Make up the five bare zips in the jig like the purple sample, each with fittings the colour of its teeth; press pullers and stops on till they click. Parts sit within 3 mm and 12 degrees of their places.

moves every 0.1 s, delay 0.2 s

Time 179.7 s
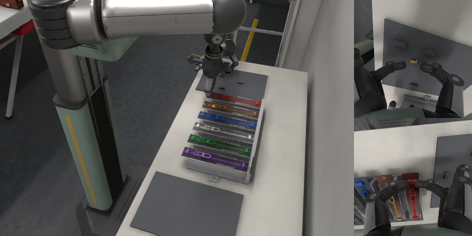C542 R532673480501600503531497595010t500484629i523593637m500511631r477596635e525567411 L547681525497600500599503488027t500523629i523398629m500479631r477399631e531575587

hold
R498499498
R498499497
hold
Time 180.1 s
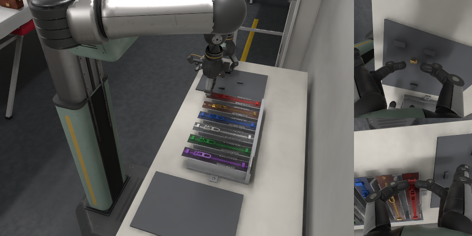C542 R532673480501600503531497595010t500484629i523593637m500511631r477596635e525567411 L547681525497600500599503488027t500523629i523398629m500479631r477399631e531575587

hold
R499500499
R499503499
R500507500
R500507500
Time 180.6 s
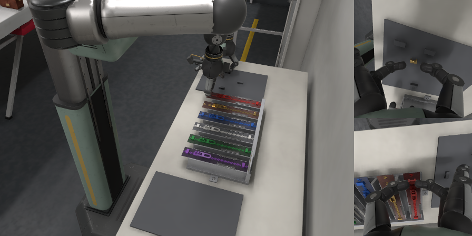C542 R531673479501600503531497595010t500484629i523593637m500511631r477596635e525567410 L547681525497600500599503488027t500523629i523398629m500479631r477399631e531575587

R499504500
R499502499
R498501498
hold
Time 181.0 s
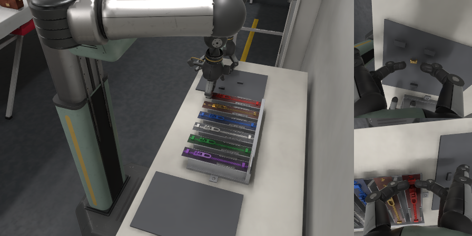C542 R532676479501600503531497595010t500484629i523593637m500511631r477596635e525569411 L547681525497600500599503488027t500523629i523398629m500479631r477399631e531575587

R498500498
R499501499
L499499499
R499502500
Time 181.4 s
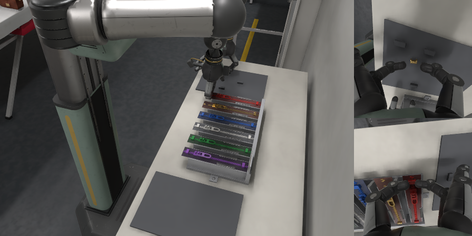C542 R532676479501600503531496595010t500484629i523593637m500512631r477596635e525569411 L547681525497600500599503488027t500523629i523398629m500479631r477399631e531575587

hold
R498502499
hold
hold
R498501499t500501500i500502499m500497499
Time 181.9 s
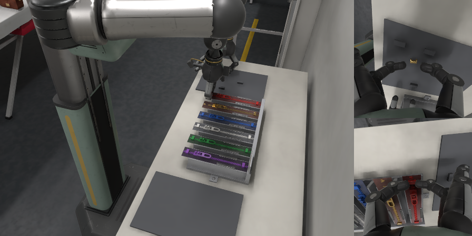C542 R532676479501600503531496595010t500484628i523593637m500512630r477596635e525570411 L547681525497600500599503488027t500523629i523398629m500479631r477399631e531575586

R498500499t500500501i500501500m500499500
R499499500t500499500m500501500
R499498500
R498494499t500498500m500502500
R498489499t500497500i500502499m500503500r500501499
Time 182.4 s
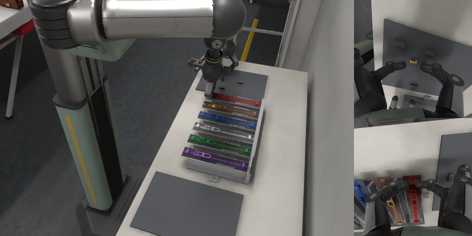C542 R532676479501600503531497595011t500483629i523593637m500512630r477596635e525570411 L547681525497600500599503488027t500523629i523398629m500479631r477399631e531575586

R498483499t500494500i500506495m500507500r500504497
R498478496t500494500m500508500r500505496
R496470487t500496500i500508494r500505496 L498499499503500500500
R492466475i500506495r500503497e497475474 L498499498507500500500
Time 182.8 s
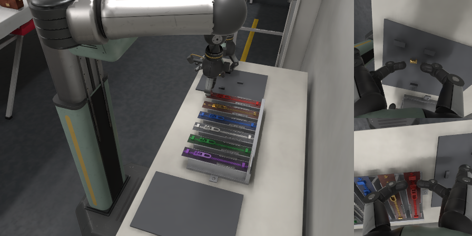C542 R532671479501600504531496595019t500480629i523595636m500517630r477598633e525567410 L547681525497600500599503488027t500523629i523398629m500479631r477399631e531575586

R488473460499500501500r500502498 L499499496512501500500
R486482449r500502498 L499499495516501500500e538497459
R485491442i500502498r500504497 L499499495519501499500e544491444
R484497440t500499500m500501500 L500498496521502498500e544487431
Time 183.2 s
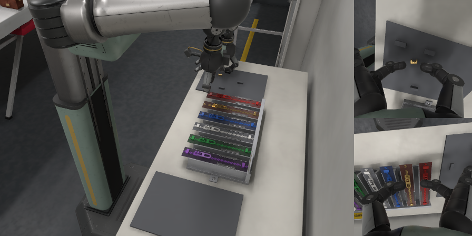C542 R527658462500600503531497595027t500477628i523601631m500521630r477600632e523556392 L547681524497599516599505488027t500523629i523398629m500479631r477399631e542575575

R483500441t500495500m500505500r500502498 L499498496522502499500e539488423
R484500443t500492501i500503497m500508500 L499499496521501499500e529492422
R483500442499500500500t500489503m500511502 L499499497519501499500e520496428
R483499442t500488507m500512507 L498499498516501499500e512498439
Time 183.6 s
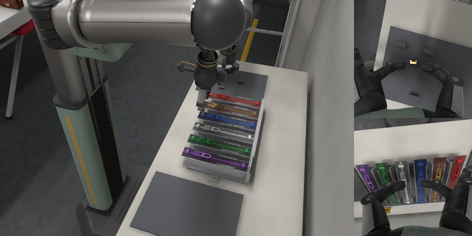C542 R522657439500600503531497595032t500475628i523600631m500524630r477603629e517555374 L547681523499591542599507487027t500523629i523398629m500479631r477399631e556571552

R484499443t500488511m500512511 L498499498511501499500
R484499442t500488513m500510512 L499499498507501499500e502501471
R484499442498500500500t500488510m500510509 L499499499504500500500
R484500444t500488506m500510505e450501463
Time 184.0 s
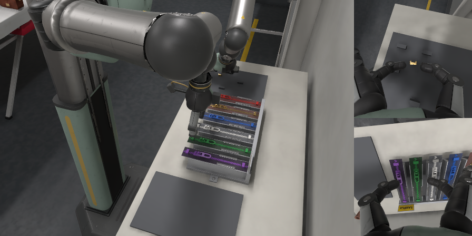C542 R515657410500600503531497595064t500459639i523601631m500541641r477603629e495554344 L547680522501579561599508488027t500523629i523398629m500479631r477399631e562570523

R484500444t500489502m500511502e444502465 L499500501
R485499443t500489500m500511501e440504469
R485499444t500489499m500511500
R484500444t500489500m500511500
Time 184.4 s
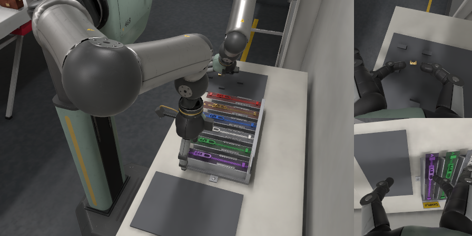C542 R509657388501600502531498595088t500446645i523601631m500552646r477603629e477554331 L547680522500578562599509488027t500523629i523398629m500479631r477399631e562570522

R484500443t500490500m500511500
R486500447t500489500m500512500
R488500455t500492501m500510500
R490500466498500500500
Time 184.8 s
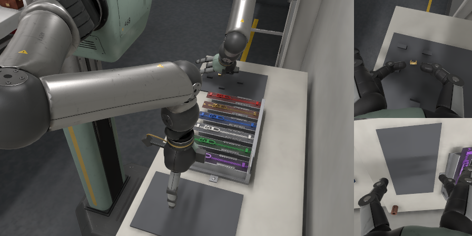C542 R502657362500600502531498595114t500434645i523601631m500566647r477603629e449560322 L547680522500578562599509488027t500523629i523398629m500479631r477399631e562570522

R494500478t500495500
R497500488
R498499495
R499499499
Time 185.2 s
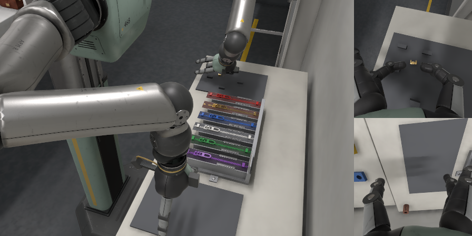C542 R499658348500600501531499595126t500425645i523601631m500574647r477603629e434564321 L547680522500578562599509488027t500523629i523398629m500479631r477399631e562570522

hold
hold
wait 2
R499499503 L499500502
R500499504
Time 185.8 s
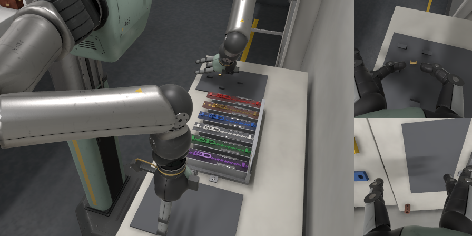C542 R499658348500600500531500595126t500424645i523601631m500574647r477603629e434565321 L547680522500578562599509488027t500523629i523398629m500479631r477399631e562570522

L499500502
L500500502
hold
hold
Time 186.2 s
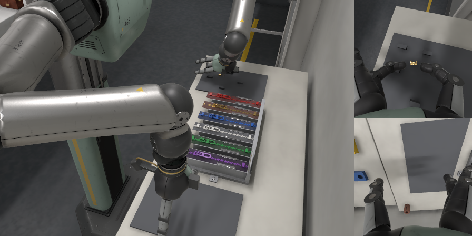C542 R499658348500600500531500595126t500424645i523601631m500574647r477603629e435564321 L547680522500578562599509488027t500523629i523398629m500479631r477399631e562570522

L498503501e501499495
Re503496500 L497507500e501500493
L498507501e501500491
L499506502t500498500m500502500r500498498e500500492
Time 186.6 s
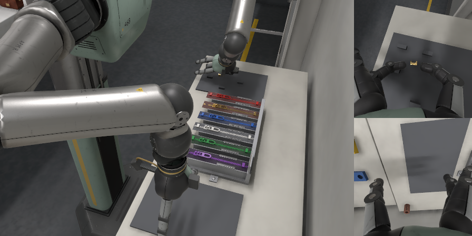C542 R499658348500600500531500595126t500424645i523601631m500574647r477603629e434565321 L546682522500578562599509488027t500523629i523398629m500479631r477399631e562570521

L499505501t500495500m500505500e501500494
L499504501t500495500m500505500
L500502501t500496500m500505500
L500501501t500497500m500505500
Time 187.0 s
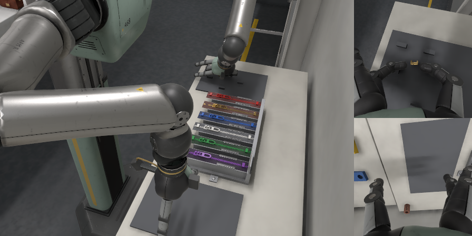C542 R499658348500600500531500595126t500424645i523601631m500574647r477603629e435564321 L546684522500578562599509488022t500521629i523398629m500482631r477400631e562570518

Lt500497500m500505500
Lt500497500m500505500
L499500501t500496500m500505500
Lt500496500m500505500
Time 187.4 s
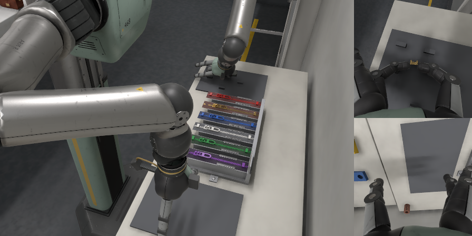C542 R499658348500600500531500595126t500424645i523601631m500574647r477603629e435564321 L546685522500578562599509488012t500517629i523398629m500487631r477400631e562570518

Lt500495500m500505500
Lt500495499m500505499
Lt500495499
Lt500495499m500502500
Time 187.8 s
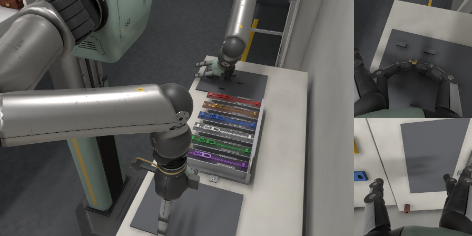C542 R499658348500600500531500595126t500424645i523601631m500574647r477603629e435564321 L546685522500578562599509488003t500513630i523398629m500493631r477400631e562570518

Lt500495500
Lt500500499
Lt500500498i500501501m500503498
L500499501t500503499m500499499r500497497
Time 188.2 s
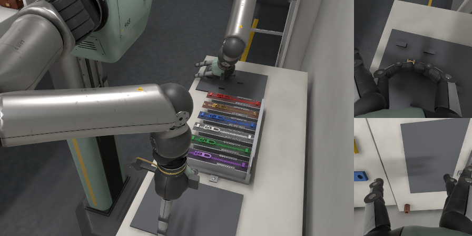C542 R499658348500600500531500595126t500424645i523601631m500574647r477603629e435564321 L546685522500578562599509488000t500509630i523398629m500494631r477400631e562570518

L499498501t500508500i500501500m500490500
L498497501t500512500i500499499m500485500
L497496500t500511500m500486500r500496497
L496496500
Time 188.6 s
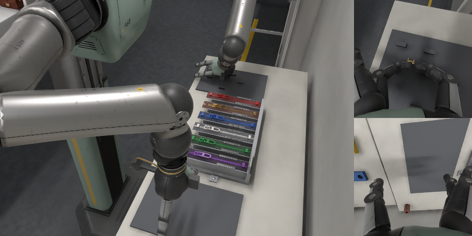C542 R499658348500600500531500595126t500424645i523601631m500574647r477603629e435564321 L546684522500578562599509488006t500514629i523399630m500490631r477400631e562570518

L496496500r500498498
hold
hold
hold
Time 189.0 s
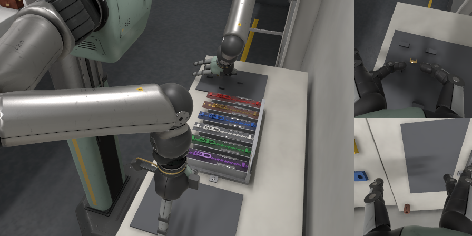C542 R499658348500600500531500595126t500424645i523601630m500574647r477603629e435564321 L545683522500578562599509488026t500522629i523397629m500479631r477397629e562569518

hold
L498501504499506498500
L497503506499510497500
L497504505499507498500
L499504503500503499500
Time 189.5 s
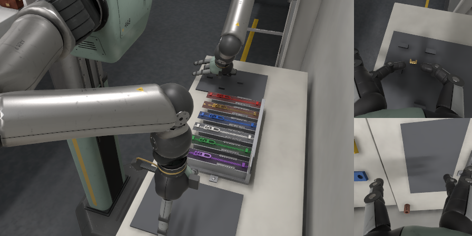C542 R499658348500600500531500595126t500424645i523601630m500574647r477603629e435564321 L545683523505579561598507482027t500523629i523397629m500479631r477397629e562569518

L500504502
L500503502
hold
L499500501
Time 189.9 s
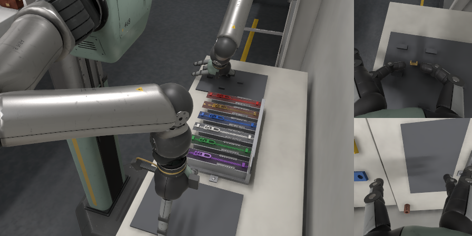C542 R499658348500600500531500595126t500424645i523601630m500574647r477603629e435564321 L545685523509579561597506478027t500523629i523397629m500479631r477397629e562571516

Lt500497500m500502500
Lt500494500m500505500
hold
Lm500505500
Lt500497500m500505500
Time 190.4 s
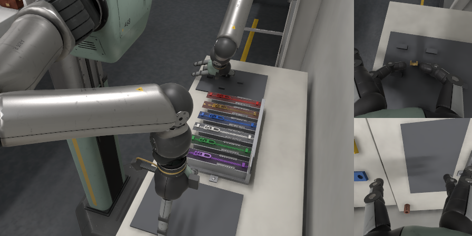C542 R499658348500600500531500595126t500424645i523601630m500574647r477603629e435564321 L545685523509579561597506478023t500521629i523397629m500480631r477397629e562571517

Lm500505500
Lt500497500m500505500
Lt500496500m500505500
Lt500496500m500502500
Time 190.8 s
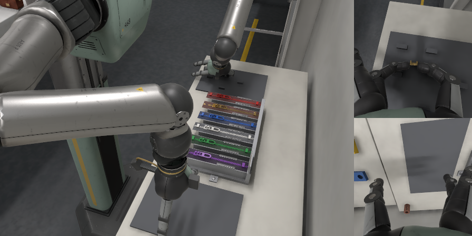C542 R499658348500600500531500595126t500424645i523602630m500574647r477603629e435564321 L545685523509579561597506478013t500517629i523397629m500486631r477397629e562571517

Lt500499499i500502502m500503498r500502501
Li500506505m500504497r500505505
Lt500500498i500506505r500506505
Li500506505r500505504
Li500506505r500506504
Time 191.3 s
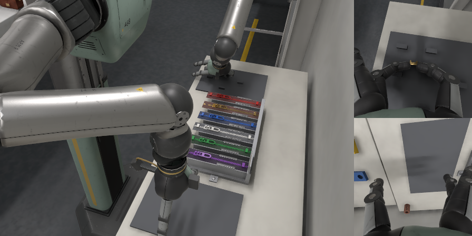C542 R499658348500600500531500595126t500424645i523602630m500574647r477603629e435564321 L545685523509579561597506478010t500516630i523399630m500488631r477399631e562571517

Li500505504m500503499r500505504
Lt500498499i500503502r500504503
Li500500499
L500499501i500500499
